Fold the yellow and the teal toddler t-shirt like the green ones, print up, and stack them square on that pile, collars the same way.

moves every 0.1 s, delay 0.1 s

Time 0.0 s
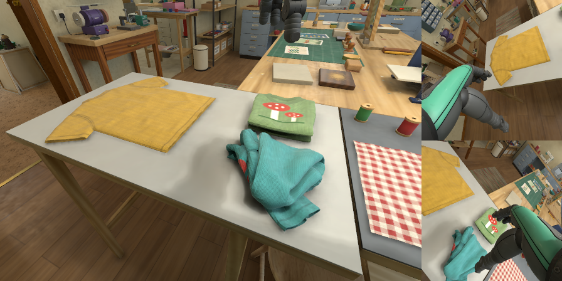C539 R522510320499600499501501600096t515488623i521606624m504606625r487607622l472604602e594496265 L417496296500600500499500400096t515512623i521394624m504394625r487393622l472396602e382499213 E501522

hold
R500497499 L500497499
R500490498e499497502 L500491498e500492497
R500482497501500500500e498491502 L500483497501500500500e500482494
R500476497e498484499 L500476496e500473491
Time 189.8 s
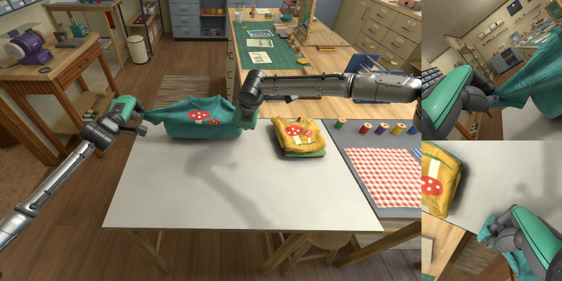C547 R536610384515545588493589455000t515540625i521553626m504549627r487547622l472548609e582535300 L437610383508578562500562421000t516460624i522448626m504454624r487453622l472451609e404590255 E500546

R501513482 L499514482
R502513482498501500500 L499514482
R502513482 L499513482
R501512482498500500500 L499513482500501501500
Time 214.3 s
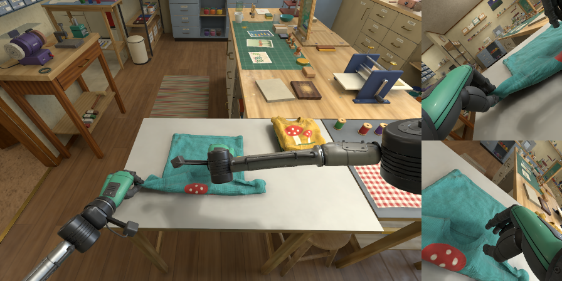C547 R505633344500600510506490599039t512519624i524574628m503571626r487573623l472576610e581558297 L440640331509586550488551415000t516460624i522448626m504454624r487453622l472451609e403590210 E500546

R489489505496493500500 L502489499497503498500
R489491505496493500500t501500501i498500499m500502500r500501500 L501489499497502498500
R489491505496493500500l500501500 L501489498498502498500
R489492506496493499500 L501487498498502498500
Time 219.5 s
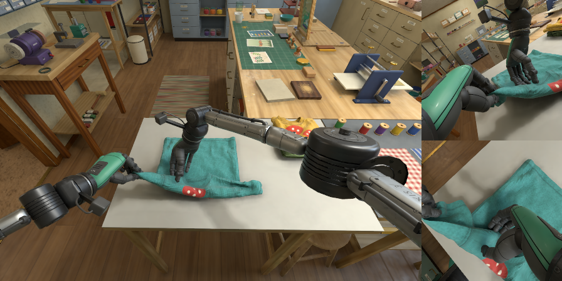C547 R474634337484570430462561569039t515520624i521574625m504574625r488575622l472577609e552564298 L445619329528589534482540410000t516459624i522448626m504454624r487453622l472451609e379565224 E500546

R499503502
R498506504
R498506503
R499503501
R500501499
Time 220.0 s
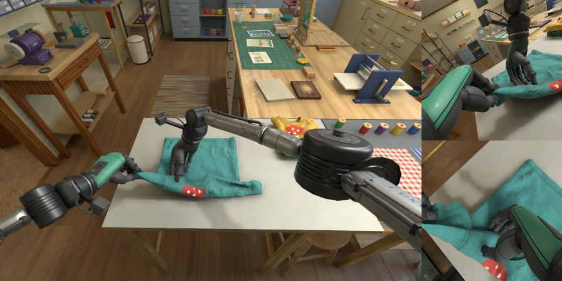C547 R473636338484570430462561569039t515520624i521574625m504574625r488575622l472577609e549565298 L445619329528589534482540410000t516459624i522448626m504454624r487453622l472451609e379565224 E500546

R502500497
R504500494
R505500492
R503500494
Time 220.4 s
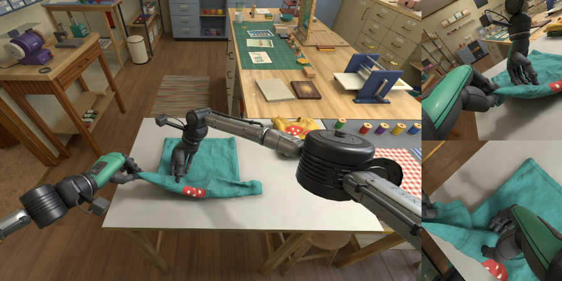C547 R474636337484570430462561569039t515520624i521574625m504574625r488575622l472577609e551565298 L445619329528589534482540410000t516459624i522448626m504454624r487453622l472451609e380565224 E500546

hold
R500500499
hold
hold
hold
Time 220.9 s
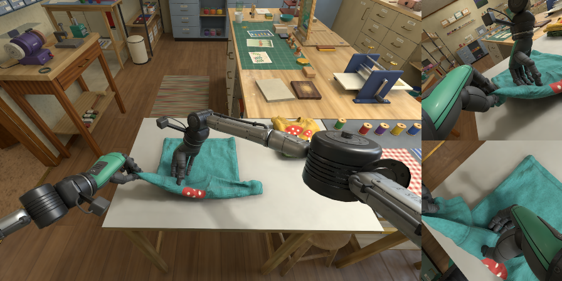C547 R475637335484570430462561569039t515520624i521574625m504574625r488575622l472577609e553566298 L445619329528589534482540410000t516459624i522448626m504454624r487453622l472451609e379565224 E500546

Rt500502500i500498500m500497500r500497500l500497500
Rt500504500i500495500m500495500r500495500l500495500
Rm500495500
Rt500504500i500496500m500495500r500495500l500495500
Rt500503500i500496500m500495500r500495500l500495500
Rt500503500i500496500m500495500r500495500l500495500
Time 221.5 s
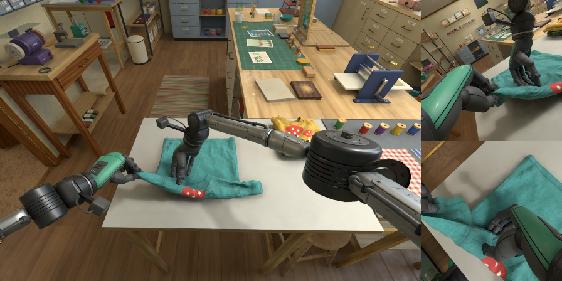C547 R475637335484570430462561569031t515524624i521569625m504569625r488570622l472572609e553566298 L445619329528589534482540410000t516459624i522448626m504454624r487453622l472451609e379565224 E500546

Rt499503500i500496500m500495500r500495500l500495500
Rt499503500i500495500m500495500r500495500l500495500
Rt500504500i500495500m500495500r500495500l500494500
Rt500504500i500495500m500495500r500495500l500494500
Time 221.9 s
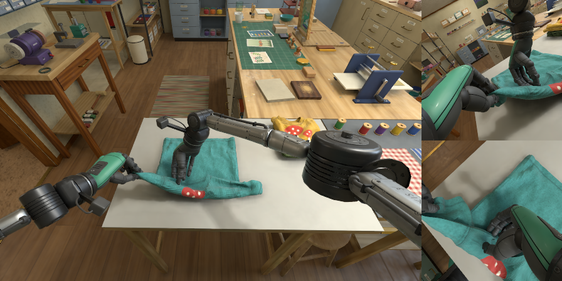C547 R475637335484570430462561569022t515527624i521564625m504563626r488563622l472566609e553566298 L445619329528589534482540410000t516459624i522448626m504454624r487453622l472451609e379565224 E500546

Rt500504500i500495500m500494500r500495500l500494500
Rt500504500i500495500m500494500r500495500l501494500
Rt500504500i500495500m500494500r500495500l501494500
Rt500504500i500495500m500494500r500495500l500494500
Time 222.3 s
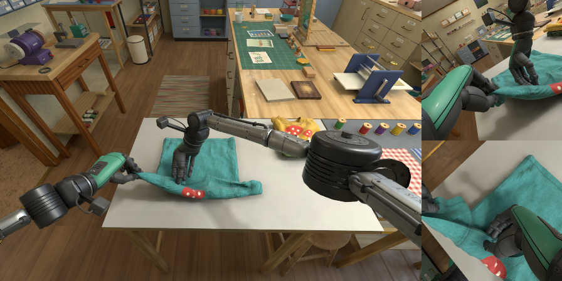C547 R475637335484570430462561569011t515531624i521558625m504556626r488557622l472558609e553566298 L445619329528589534482540410000t516459624i522448626m504454624r487453622l472451609e379565224 E500546

Rt500504500i500495500m500494500r500495500l500495500
Rt500504500i500495500m500494499r500495500l500495500
Rt500505500i500494499r500495500l500496500
Rt500505500i500494499r500495500
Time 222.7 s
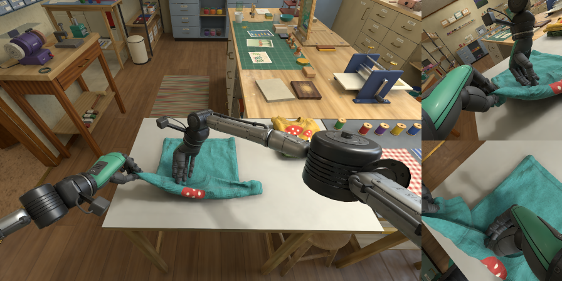C547 R475637335484570430462561569000t515536624i521553626m504549626r488551622l472552610e553566298 L445619329528589534482540410000t516459624i522448626m504454624r487453622l472451609e379565224 E500546

Rt500506500m500498500r500497500
Rt500507500
Rt500510497i499494498m500497499
Rt503527489i498485494m501492496
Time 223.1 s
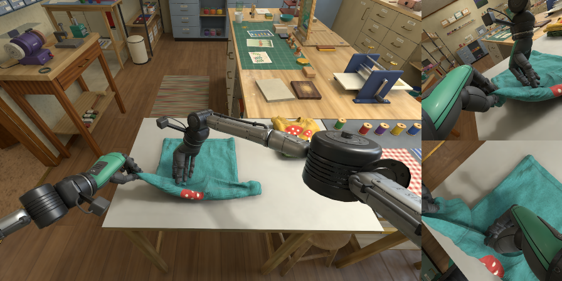C547 R475637335484570430462561569000t515537626i521551626m504548626r488547622l472549609e553566298 L445619329528589534482540410000t516459624i522448626m504454624r487453622l472451609e379565224 E500546

Rt505540478i497476489m502488493
Rt507545473i498474486m502487492
hold
Rt507541475
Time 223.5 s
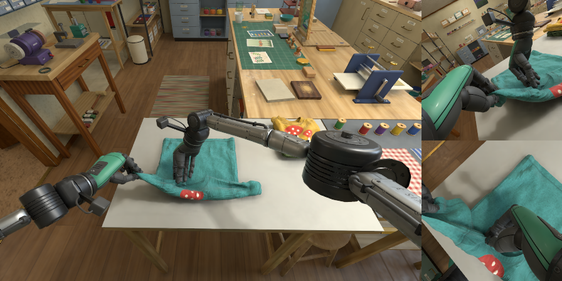C547 R475636335484570430462561569000t514541624i521549625m503547626r488547622l472549609e553566298 L445619329528589534482540410000t516459624i522448626m504454624r487453622l472451609e379565224 E500546

R500500500
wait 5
R500501500
hold
hold
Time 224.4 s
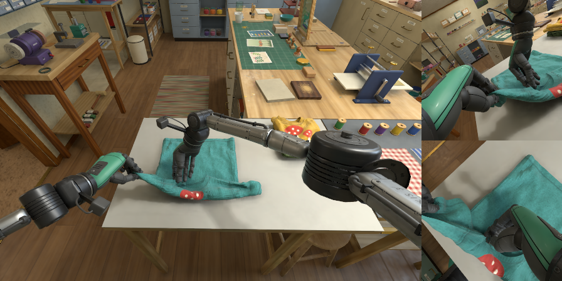C547 R475637335484570430462561569000t514543624i521549625m504548626r488547622l472549609e553566298 L445619329528589534482540410000t516459624i522448626m504454624r487453622l472451609e379565224 E500546

hold
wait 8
R500498499501500500500
R500496497502499500500
R501494496503498500500
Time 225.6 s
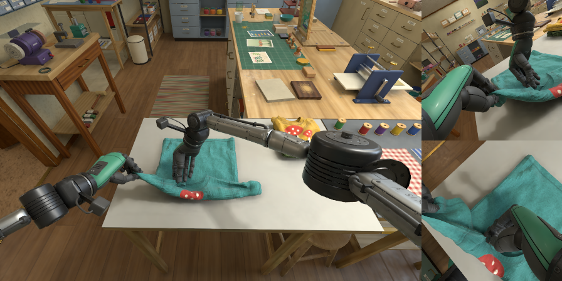C547 R475637335484570431462561570000t514543624i521549625m504548626r488547622l472549609e553566298 L445619329528589534482540410000t516459624i522448626m504454624r487453622l472451609e380565224 E500546

R501492496504498500500e512493503
R501490496506498501500
R500489495506497501500
R501490494505497501500
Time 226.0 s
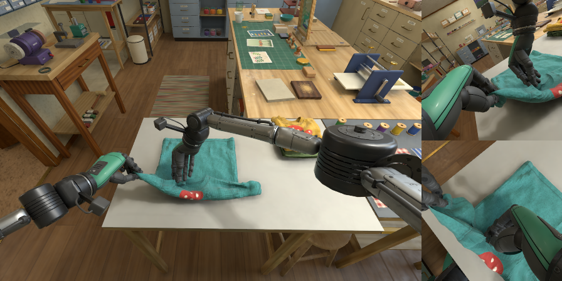C547 R475633333486575435459556573000t514543624i521549625m504548626r488547622l472549609e558563299 L445619329528589534482540410000t516459624i522448626m504454624r487453622l472451609e379565224 E500546

R501491495505497501500
R500493496504498500500
R500494497503499500500
hold
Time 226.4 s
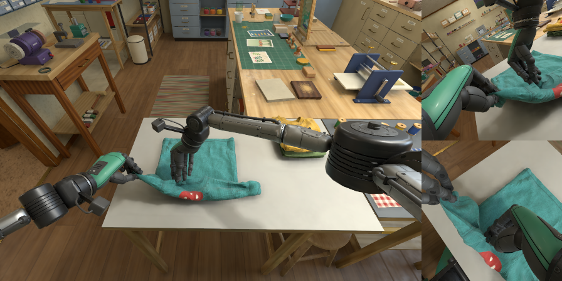C547 R475630332488579439457551575000t514543624i521548625m504548626r488547622l472549609e563562299 L445619329528589534482540410000t516459624i522448626m504454624r487453622l472451609e379565224 E500546

hold
hold
hold
R500498498501499500500 L500502500501500501500
R500497496503498500500 L499504500
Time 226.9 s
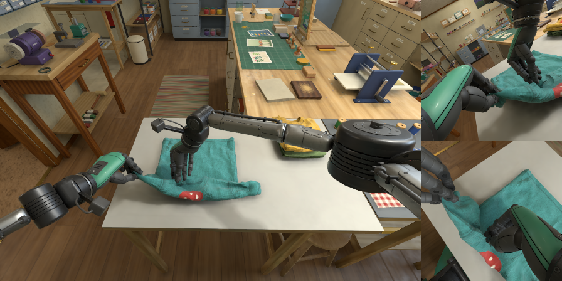C547 R475630332488579440456550575000t514543624i521548625m504548626r488547622l472549609e563561299 L445619329528589534482540410000t516459624i522448626m504454624r487453622l472451609e379565224 E500546

R501495495506497500500 L499507499501499501500
R501494493508497500500 L498508499501499501500
R500493491509496501500 L498510499501498501500
R500494489509496501500 L498511500502498502500
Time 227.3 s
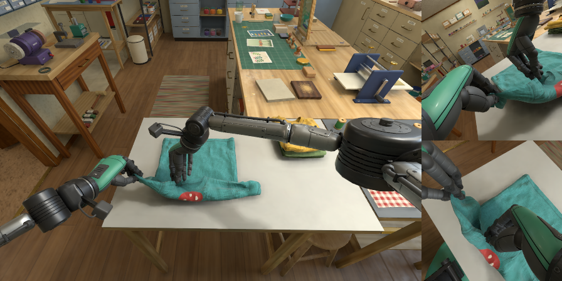C547 R476628329490584447453543577000t513543624i521549625m504548626r488547622l472549609e566560300 L444622329527589536482541411000t516459624i522448626m504454624r487453622l472451609e381567222 E500546

R500495489510495500500 L498511499502498502500
R501496489510495500500 L498511499502499502500
R500496489510495500500 L498510499502499502500
R501498488510496500500e509494500 L498510499502498502500
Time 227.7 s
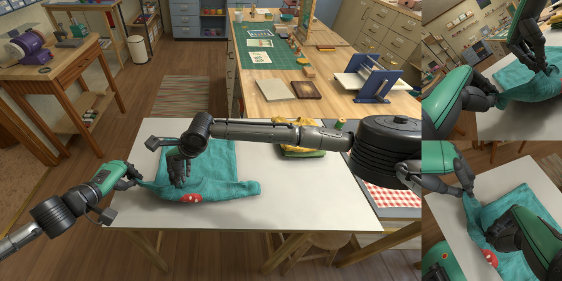C547 R476626326493591459448532579000t513543624i521548625m504548626r488547622l472549609e571559299 L443627328523589539483543411000t516459624i522448626m504454624r487453622l472451609e384573219 E500546

R500499488510496501500 L498509499501498502500
R501501488510496502500 L498509499501498502500
R500502487510496502500 L498509499501498502500
R500504487510497502500 L499509499502498502500
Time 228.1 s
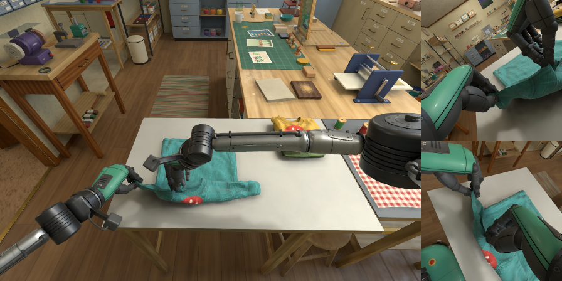C547 R476626321494596472443519580000t513543624i521548625m504548626r488547622l472549609e575557299 L442631328520589541484544412000t516459624i522448626m504454624r487453622l472451609e388577216 E500546

R500505487510497502500 L499508499502499502500
R501505486510496502500 L498508499502499502500
R501506486510496502500 L498508499501498502500
R500507487510496502500 L499507499501498502500
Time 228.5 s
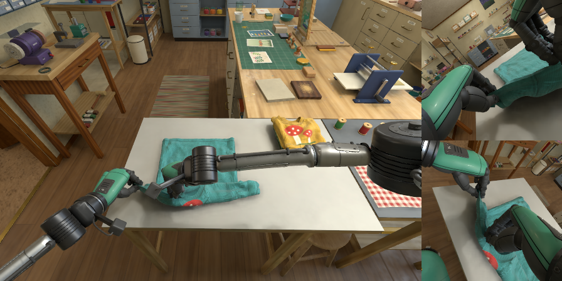C547 R476628316492599486439506579000t513543624i521548625m504549626r488547622l472549609e578560297 L441635328516589543484546413000t516459624i522448626m504454624r487453622l472451609e392581213 E500546

R500507487511497502500 L499506499501498503500
R501507487511497503500 L499506499502498503500
R501508488510498504500e506512491 L498506499
R501509488510499504500e506513490 L498506499501499502500
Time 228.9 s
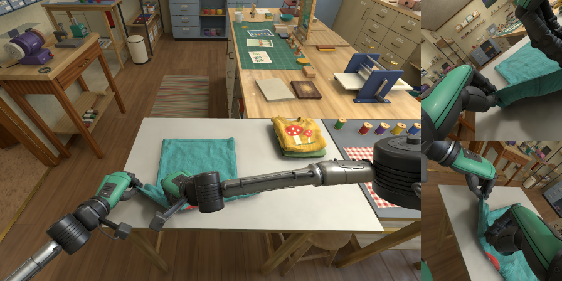C547 R476632312489599500435492576000t513543624i521548625m504549626r488547622l472549609e580565294 L441638327512588545485547413000t516459624i522448626m504454624r487453622l472451609e396584211 E500546

R501510488510499504500e505516489 L498506500
R501511488510499505500e506518487 L499506500500499502500
R501512489509499504500 L499505501500499502500
R501510490508499504500 L499504501
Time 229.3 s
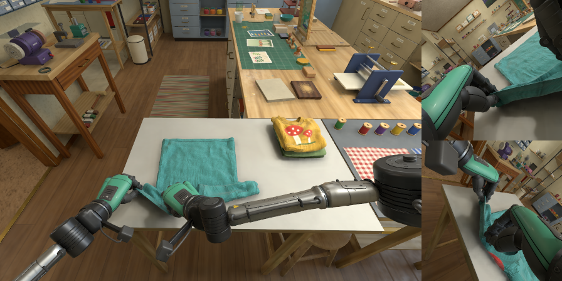C547 R476636308483597514435478573000t513543624i521549625m504549626r488547622l472549609e582571290 L440640327510588546485547413000t516459624i522448626m504454624r487453622l472451609e399586209 E500546

R501509492506500503500 L498503500501499501500
R501507494505500502500 L498502500
R501504496 L498501501500499501500
hold
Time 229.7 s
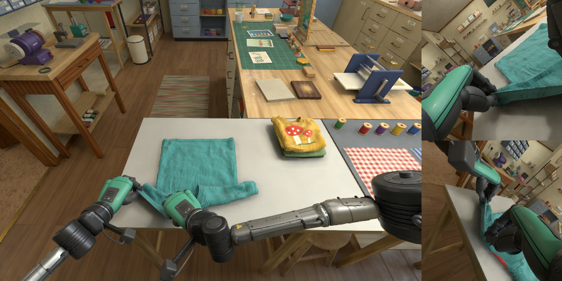C547 R476639306479595523436469571000t513543624i521549625m503549626r488547622l472549609e583576286 L440642326508588546485547413000t516459624i522448626m504454624r487453622l472451609e401587208 E500546

hold
hold
R500501498499498500500 L498499500
R499502497500497500500 L497499498500501500500
R499503495500496500500 L496499497
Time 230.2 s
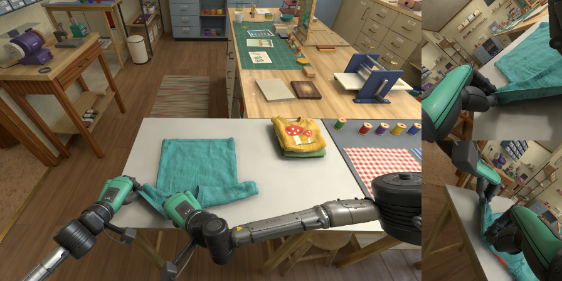C547 R476639306479595523436469570000t513543624i521549625m503549626r488547622l472549609e583577285 L440642326508588546485547413000t516459624i522448626m504454624r487453622l472451609e401588208 E500546

R498503494499494499500 L495500496
R497503493499493499500 L495500494
R496503493500493499500 L494500493500501500500
R496504492500493500500 L494500493
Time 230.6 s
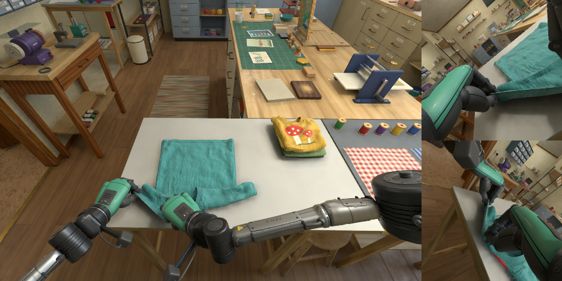C547 R474640304477595521431469565000t513544624i521549625m503549626r488547622l472549609e583576285 L439642324508589546484547413000t516459624i522448626m504454624r487453622l472451609e400586206 E500546

R496504492500492500500 L494500494501501500500
R496504493499492500500 L495500494501501500500
R496503494499493499500 L495499495
R497502495499495499500 L496499496
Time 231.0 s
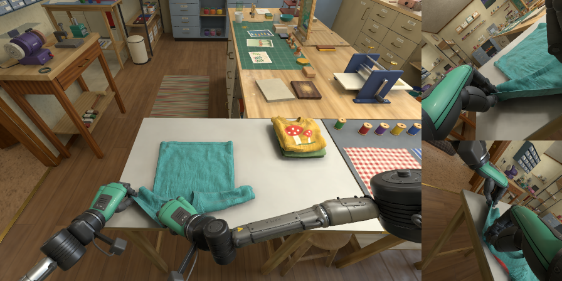C547 R472641301475595519425468558000t513544624i521549625m503549626r488547622l472549609e583576286 L437642321509588546483547413000t516459624i522448626m504454624r487453622l472451609e399584204 E500546

R498501496500496500500 L496499498
R500501497
R501501498
hold
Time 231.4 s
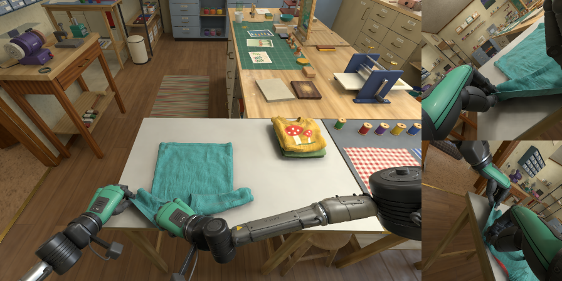C547 R471641299474595518422468554000t513544624i521549625m503549626r488547622l472549609e583575287 L436642320509588546483547414000t516459624i522448626m504454624r487453622l472451609e399583202 E500546

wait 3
R501500498t507534480i497479489m502488493r500502500l500502500 L499498500t505462478i497524488m501507495r500498500l500498500
R502499497t504515492i499496498m501501497r500508500l499509501e500495503 L498498500t502482491i499508496m500495499r500492500l499493501
R503498496t502490500i500513500m501513500r499518501l499521501e501495503 L498497499t500507499i499490499m500480502r500482501l499482501
R503497496t502480502i499518500m502518500r499517501l500518500e502496502 L497497499t499517500i499484499m501478502r499482501l500480500
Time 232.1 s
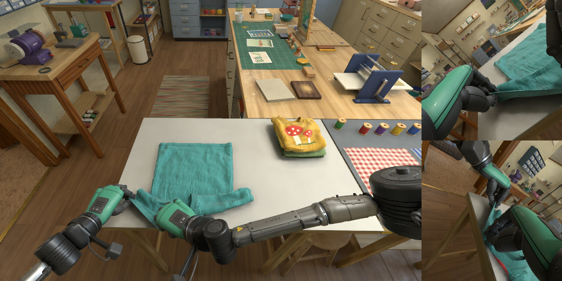C547 R471641299474595518422468554000t514545623i522554627m502552626r488551622l472554610e583575287 L436642319509588546483547414000t516459624i522447626m503452623r487449621l472447610e399583202 E500546

R503498497499500499500t501476502i499516498m502518499r501511500e502498500 L498497499499501500500t499520501i499482499m501480501r501489500
R502497499t500485501i500511499m501511499r501508499l501506499 L498497499t499515501i500488500m501491500r500492499
R501497498499500499500t500495500i500503500m500504500 L498497499498501501500t500505500i500496500m500497500l501497499
R501497498499500498500 L498498498497501501500i500501500
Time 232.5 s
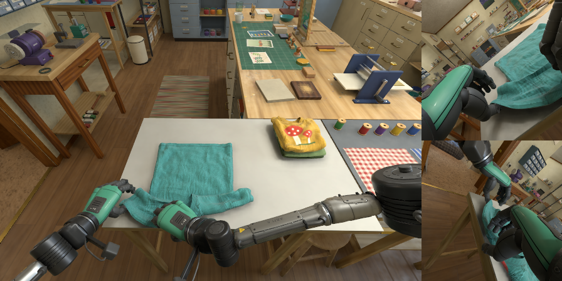C547 R472640297474595517422469554032t515523624i521571625m505570625r488567622l472570610e583574287 L435641319510589545482546413032t515477624i521429625m504430625r488433622l472429609e397581202 E500546

R502497497499500498500 L499498498496501501500t500499500m500501500l500499500
R502497498499500498500i500499500m500499500 L498498497496501501500
R502498497498500498500 L498498497497501501500
R501498497499500498500 L497498497497501500500t500499500
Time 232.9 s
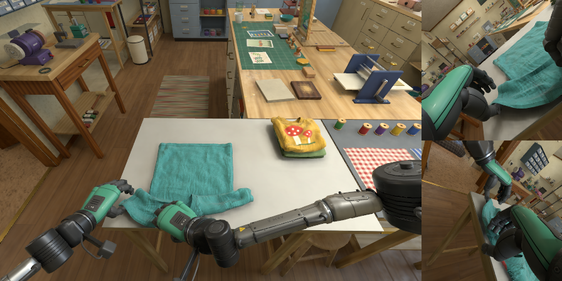C547 R473639296477596516421472555031t515524624i521570626m504570626r488569622l472572610e583573288 L434640318509591541480542411031t515476624i521431625m504431625r487430621l472428609e393577205 E500546

R501498497499500498500 L497498497496501500500
R501497497499500498500 L497498498496501501500
L498498499498501501500
hold
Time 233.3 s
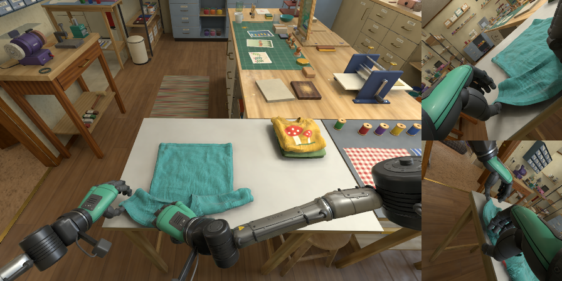C547 R473638295480597514420475555031t515524624i521569626m504570625r488570622l472572610e583572289 L433640317508593536478537410030t515476624i521431625m504431625r487430621l472428609e388573207 E500546

hold
hold
R502495501499501499500 L499495500498501501500e490489508
R504489502498501497500 L497490500496501501500e482479515
R506482503497503495500 L495485500493502502500e476468523
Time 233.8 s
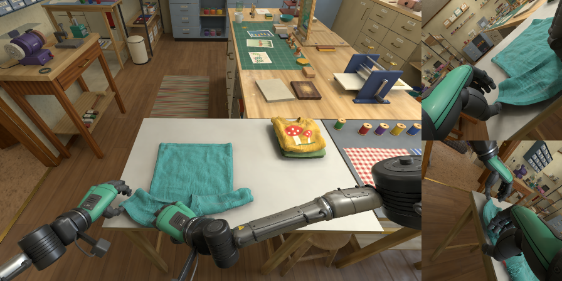C547 R474638295480597514421476556031t515524624i521569626m504570625r488570622l472572610e583571290 L432639317508593536478536410030t515476624i521431625m504431625r487430621l472428609e386571209 E500546

R508479504496504494500 L493482501491503502500
R510477505495504494500 L493478504489504503500
R513478506494505493500 L494477505488504504500e480450537
R515481507494505493500 L496479507490505504500e489464528
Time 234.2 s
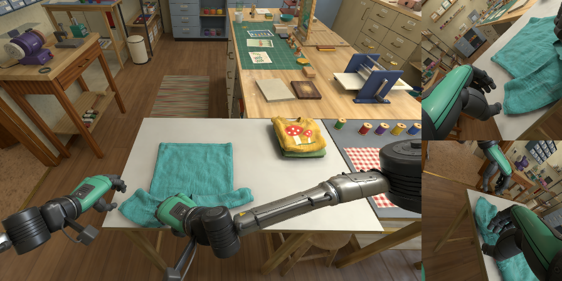C547 R477630296488599509422485560031t515524624i521569626m504570625r488570622l472572610e584564293 L430631317507597525473526407030t515476624i521431625m504431625r487430621l472428609e376555220 E500546

R517484509494505494500 L497481509493505503500e495478518
R517486512495505494500 L497482512495506502500e497485515
R518487514495505494500 L497483514495506502500e498488515
R519489517495505494500 L496485516495506502500e499489518
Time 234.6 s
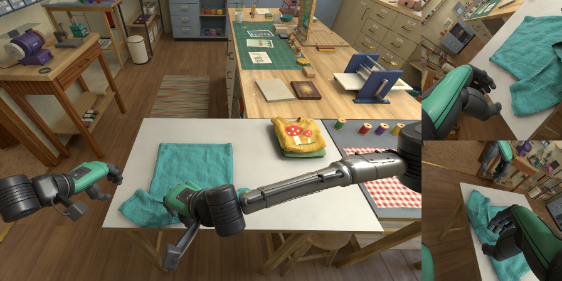C547 R484623300497600502426497567031t515524624i521569626m504569625r488570622l472572610e586556295 L429623321504599513466514407030t515476624i521431625m504431625r487430621l472428609e373543229 E500546

R520490519495504495500 L497485519496506502500
R521492521495504495500e511481499 L497487521496505502500
R522493522495505495500 L497488523495505502500e505470535
R522494522495505495500 L497490523495505502500e507466536
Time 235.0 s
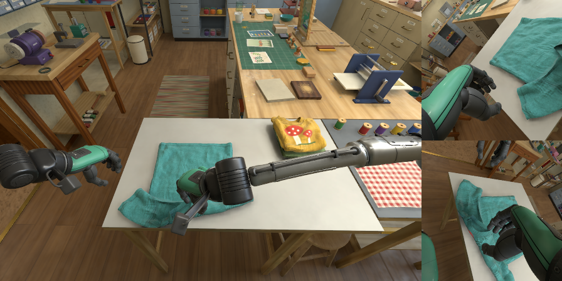C547 R492619307504600495430507571031t515524624i521569626m504569625r488570622l472572610e591549295 L428617328502600507458507410030t515476624i521431625m504431625r487430621l472428609e373537238 E500546

R520496521496504495500 L498492522496505502500e509468534
R516499517497503496500 L498495518e509479526
R512498513498502497500 L499496514498502501500
R506499507 L499498507
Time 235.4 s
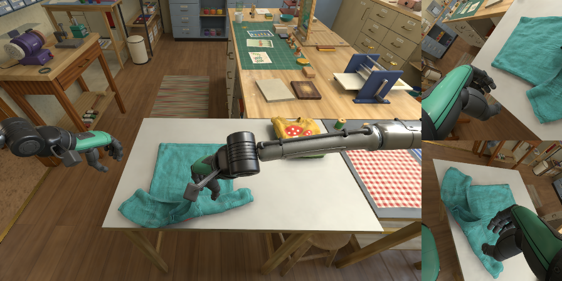C547 R500617315510599488435516575031t515524624i521569626m504570625r488570622l472572610e594544294 L427614337500600501452501413030t515476624i521431625m504431625r487430621l472428609e376525252 E500546

hold
R500500499
hold
hold
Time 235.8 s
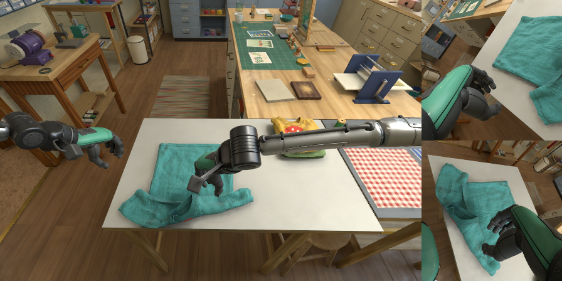C547 R502617317511599487436517575031t515524624i521569626m504570625r488570622l472572610e594544294 L427614339500600500451499413030t515476624i521431625m504431625r487430621l472428609e377523255 E500546

hold
hold
L501500500
hold
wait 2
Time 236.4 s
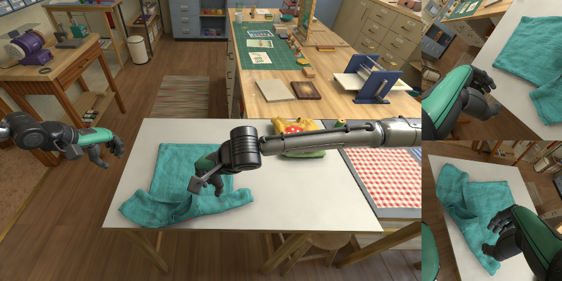C547 R502617316511599487436517575031t515524624i521569626m504570625r488570622l472572610e595544294 L427614339500600500451500413030t515476624i521431625m504431625r487430621l472428609e377523255 E500546

L499499500
L495499501501499500500
L488498503501497500500
L480497505501495501500
L472495507501493501500e497502490
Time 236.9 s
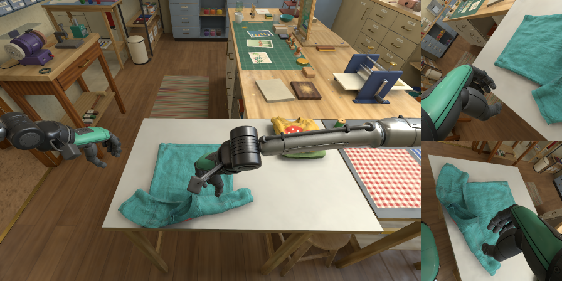C547 R502617316511599487436517575031t515524624i521569626m504569625r488570622l472572610e594544294 L424613339500600501453500412030t515476624i521431625m504431625r487430621l472428609e377524254 E500546

L465494508501492501500e496503487
L458494507501490500500e495506483
L453495506501488500500e495509483
L451497504501488499500e495513481
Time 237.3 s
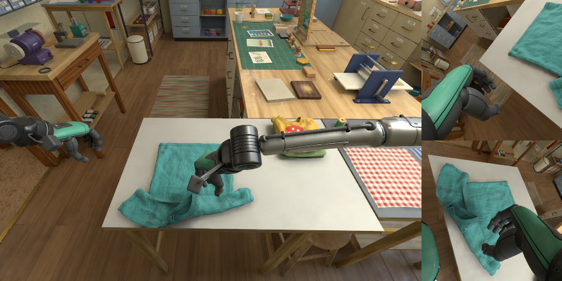C547 R502617316511599487436517575031t515524624i521569626m504570625r488570622l472572610e595543294 L409610342499600502465501406030t515476624i521431625m504431625r487430621l472428609e375525248 E500546

L450499502500487498500e496518481
L452502500499487496500e496521482
L456506498499487494500
L463510497499489492500e500527486
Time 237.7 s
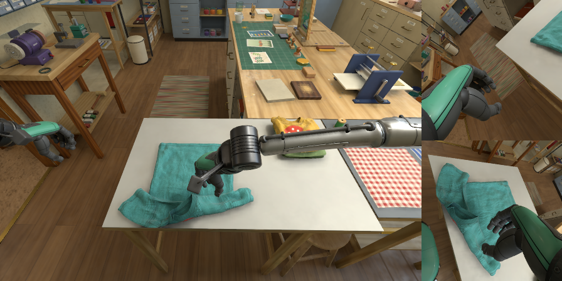C547 R502617316511599487436517575031t515524624i521569626m504570625r488570622l472572610e595543294 L389611342503600502482502402030t515476624i521431625m504431625r487430621l472428609e373533240 E500546

L472516498499490491500e502536489
L483520501499493489500e504537495
L496521506499495487500e507536504
L506523509499498487500e509534510
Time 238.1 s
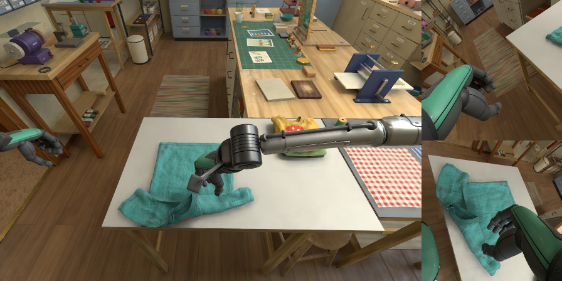C547 R502617316511599487436517575031t515524624i521569626m504570625r488570622l472572610e595543294 L379617341518598502495502400030t515476624i521431625m504431625r487430621l472428609e374546236 E500546

L519524514500502487500e511535516
L530522519501506488500e514533522
L539519523501510490500e517531528
L547515526502515494500e520526534
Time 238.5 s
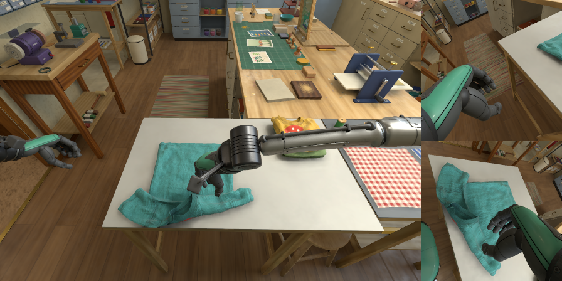C547 R502617316511599487436517575031t515524624i521569626m504570625r488570622l472572610e595543294 L388627347536593500492503400030t515476624i521431625m504431625r487430621l472428609e378560242 E500546

L554512528504520497500e523523538
L558506529506524501500e526518541
L560502529508528504500e528512543
L560497528509529507500e529505543
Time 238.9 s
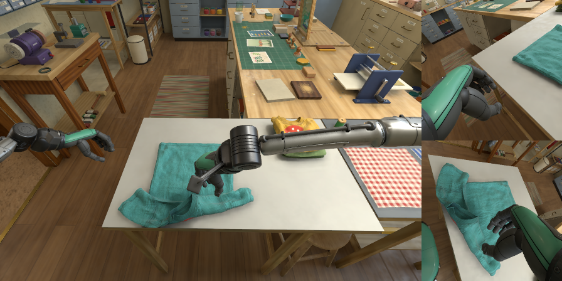C547 R502617316511599487436517575031t515524624i521569626m504570625r488570622l472572610e595543294 L410632358538592493463509408030t515476624i521431625m504431625r487430621l472428609e387570257 E500546

L558493526510529508500e529500542
L554488523511529509500e529495539
L548485520511527509500e527493535
L542482518510525509500e526489531
